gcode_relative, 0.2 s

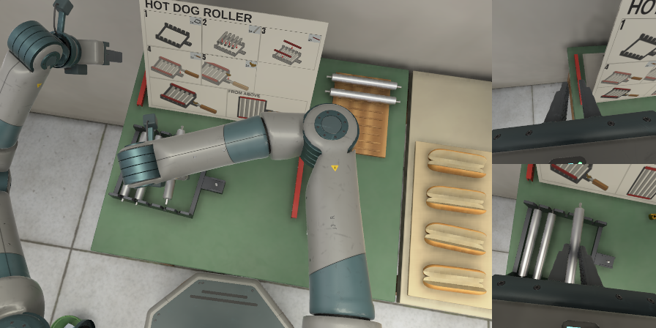R 486 126 934, 31 -2 -95, -2 -100 1, 21. L 706 301 1014, 47 -16 -87, -2 -99 17, 23. Base. Camera 208 -88 1911, 29 4 -96, 13 -99 -1

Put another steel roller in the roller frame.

T1 G91 G1 X-2.3 Y16.5 Z-4.9 A0.1 B-0.1 C-2.6 S10.9
